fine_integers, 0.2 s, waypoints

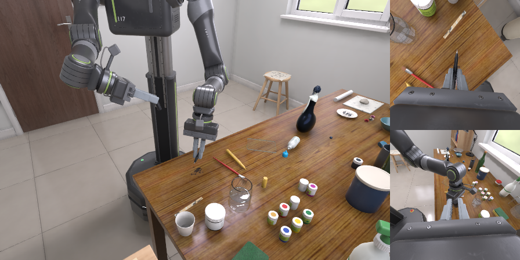R 552 202 329, -43 76 -49, 80 57 19, 14. L 509 331 105, 20 -7 -98, -6 -100 6, 9. Camera 1149 444 626, -83 -16 -54, -19 98 0
55192,20214,32909,-8808,-19891,-7615,1350,50893,33110,10485,30609,-832,3139,892

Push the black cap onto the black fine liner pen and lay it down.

55293,20241,35404,-9551,-18555,-7260,0,50499,31560,15212,29207,-3262,5953,26
